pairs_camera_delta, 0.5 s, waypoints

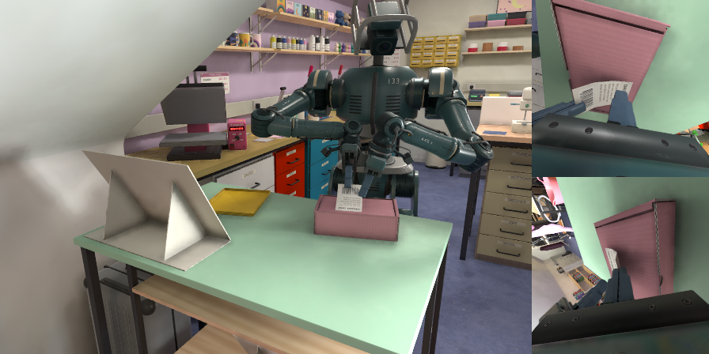R 257 25 1170, -16 87 -46, 20 49 85, 0. L 283 45 1089, -26 90 35, -27 28 -92, 0. Base. Camera 484, -2 -96 -28

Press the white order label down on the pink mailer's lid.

R: position x=+1 y=+21 z=+10 grip=-1 | L: position x=-34 y=+41 z=+21 rotation rx=+0.0 ry=-0.8 rz=-0.1 | base forward=+0 left=+0 turn_left=+0.0
